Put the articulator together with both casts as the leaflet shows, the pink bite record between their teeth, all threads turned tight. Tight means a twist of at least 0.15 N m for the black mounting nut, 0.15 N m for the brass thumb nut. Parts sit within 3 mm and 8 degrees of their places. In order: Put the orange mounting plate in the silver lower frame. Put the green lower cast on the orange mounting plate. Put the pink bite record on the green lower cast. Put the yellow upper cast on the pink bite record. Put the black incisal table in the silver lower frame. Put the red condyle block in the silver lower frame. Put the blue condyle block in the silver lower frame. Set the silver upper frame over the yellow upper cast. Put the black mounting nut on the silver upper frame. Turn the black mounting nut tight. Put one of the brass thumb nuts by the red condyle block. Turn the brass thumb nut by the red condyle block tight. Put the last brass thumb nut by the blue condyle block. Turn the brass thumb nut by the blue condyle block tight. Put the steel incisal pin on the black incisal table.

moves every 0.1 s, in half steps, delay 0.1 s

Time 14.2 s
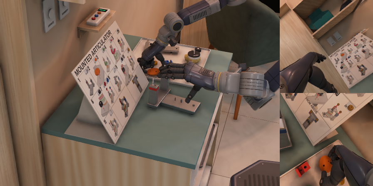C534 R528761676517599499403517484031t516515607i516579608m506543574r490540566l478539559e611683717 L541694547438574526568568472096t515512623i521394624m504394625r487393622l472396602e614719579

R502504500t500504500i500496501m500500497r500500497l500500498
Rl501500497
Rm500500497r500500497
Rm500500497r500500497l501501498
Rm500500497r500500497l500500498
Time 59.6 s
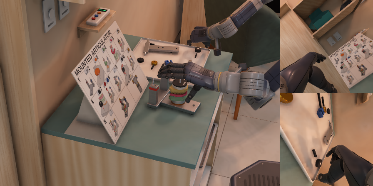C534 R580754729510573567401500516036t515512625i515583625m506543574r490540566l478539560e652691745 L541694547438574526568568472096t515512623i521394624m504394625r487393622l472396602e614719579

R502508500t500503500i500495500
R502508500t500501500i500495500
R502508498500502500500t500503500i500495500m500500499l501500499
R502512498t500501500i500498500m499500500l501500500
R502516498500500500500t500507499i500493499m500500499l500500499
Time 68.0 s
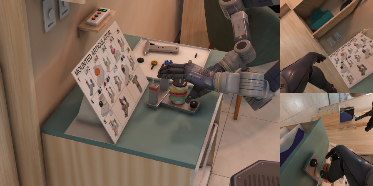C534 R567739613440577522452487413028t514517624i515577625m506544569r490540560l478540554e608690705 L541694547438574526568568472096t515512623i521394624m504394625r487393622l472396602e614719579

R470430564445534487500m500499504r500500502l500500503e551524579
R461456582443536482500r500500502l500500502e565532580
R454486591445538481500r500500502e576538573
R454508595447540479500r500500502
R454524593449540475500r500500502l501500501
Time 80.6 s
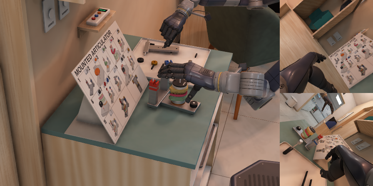C534 R542732685458588477482467407022t515521624i515573625m506544574r490540566l478539560e640698736 L541694547438574526568568472096t515512623i521394624m504394625r487393622l472396602e614719579

R515574555539444522500e468484492
R511578543539448520500e467486488
R507570524533456516500
R503554510525468512500
R504528502514484505500
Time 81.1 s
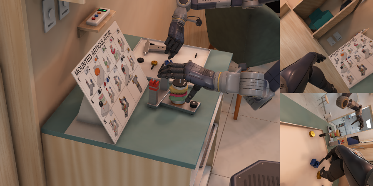C534 R544751695452586484527497404022t515521624i515573625m506544574r490540566l478539560e633695733 L541694547438574526568567472096t515512623i521394624m504394625r487393622l472396602e614719579

hold
hold
hold
hold
R500498498
R500498496
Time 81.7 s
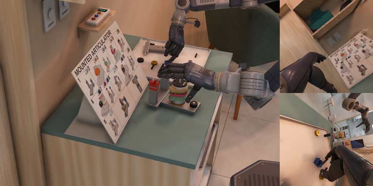C534 R544752695452586485529499404022t515521624i515573625m506544574r490540566l478539560e633695733 L541694547438574526568568472096t515512623i521394624m504394625r487393622l472396602e614719579

hold
hold
hold
R502512498500498502500
R502526498
R502530498
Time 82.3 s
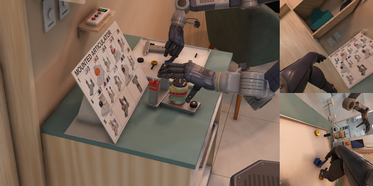C534 R544754695452586485530499404022t515521624i515573625m506544574r490540566l478539560e632697732 L541694547438574526568568472096t515512623i521394624m504394625r487393622l472396602e614719579

R502526500
R502514500
hold
hold
Rt500504500i500496500
R502500500
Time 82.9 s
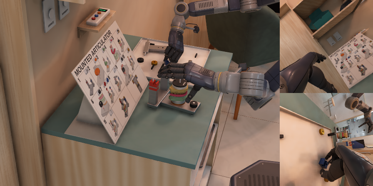C534 R544758695451586485530500404021t515522624i515572625m506544574r490540566l478539560e632698730 L541694547438574526568568472096t515512623i521394624m504394625r487393622l472396602e614719579

Rt500504500i500495500
Rt500504500i500495500
Ri500495500
Rt500503500i500495500
Rt500504500i500495500
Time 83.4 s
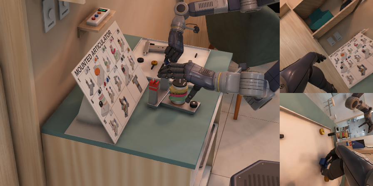C534 R544759695451586485530500404012t515528624i516565625m506544574r490540566l478539560e632698730 L541694547438574526568568472096t515512623i521394624m504394625r487393622l472396602e614719579

Ri500495500
Rt500499500i500499500
Rt500507498i501492497m500500499r500500499l501500499
Rt501515495i502485494m500500497r500500497l501500497
Rt502522493i503480492
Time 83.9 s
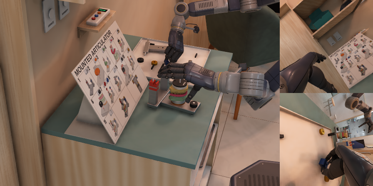C534 R544759695451586485530500404009t515529624i516561625m506544573r490540565l479539559e632698730 L541694547438574526568568472096t515512623i521394624m504394625r487393622l472396602e614719579

Rm500500497r500500497l501500497
Rm500500497r500500497l501500497
Rm500500497
Rm500500497r500500497l500500498
Rm500500497r500500497l500500498
R502494500
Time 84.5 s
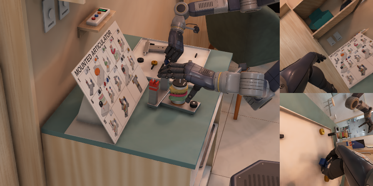C534 R544759695451586485530500404008t515530624i516561625m507544568r490540560l479539554e632698730 L541694547438574526568568472096t515512623i521394624m504394625r487393622l472396602e614719579

R502476498500502500500m500500497r500501498l500501498
R502454496500506500500e505482518
R501430490500514498500m500500497r500501498e510474527
R499412480500524496500e514472529
R498408464500528496500m500501498r499501499l500501499e509470525
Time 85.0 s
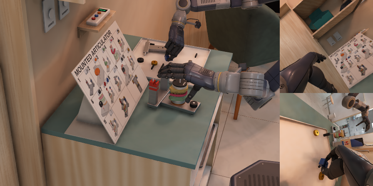C534 R543747693451587489522499402008t515530624i516561625m507544564r490541557l479540552e635693736 L541694547438574526568568472096t515512623i521394624m504394625r487393622l472396602e614719579

R497412448500528498500e499468518
R494424432500528498500e487466509
R493436419500528498500r500502499l500501499e476464503
R492448409500528500500e466464494
R492460405500530500500e457464483
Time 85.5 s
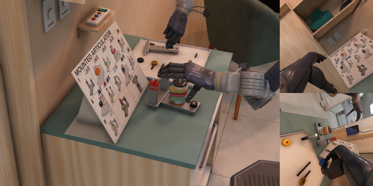C534 R542727677452588502496500400008t515530624i516561625m507545563r490542556l478542551e631684738 L541694547438574526568567472096t515512623i521394624m504394625r487393622l472396602e614720579

R492470401500530502500e450464473
R492482397500528502500e442468460
R492494397498528504500e439478448
R490504401498528504500
R493516421500524504500
